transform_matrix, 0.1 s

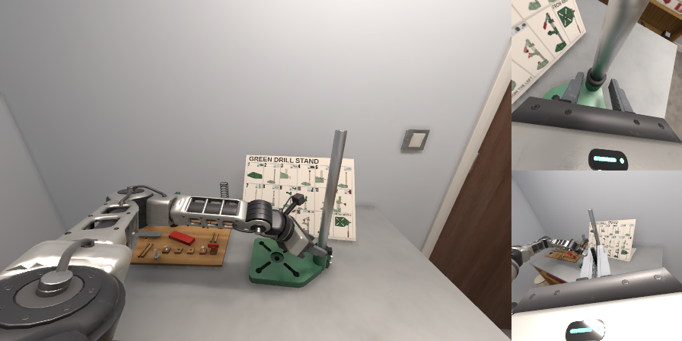R 416 -169 368, 34 94 -3, 94 -34 0, 4. L 501 198 86, 67 -43 -61, -54 -84 0, 47. Base. Head 43 20. Camera 108 63 449, 69 64 -34, 68 -73 0
right matrix: 0.009 0.940 0.341 0.416 0.032 -0.341 0.940 -0.169 0.999 0.002 -0.033 0.368; gripper: 0.004
left matrix: 0.513 -0.537 0.670 0.501 -0.324 -0.844 -0.427 0.198 0.795 0.002 -0.607 0.086; gripper: 0.047
base: 0.000 0.000 0.000
head: 0.747 0.351

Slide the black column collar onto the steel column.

right gripper: 0.000
left matrix: 0.515 -0.537 0.669 0.478 -0.325 -0.844 -0.427 0.201 0.794 0.003 -0.609 0.098
head: 0.744 0.352
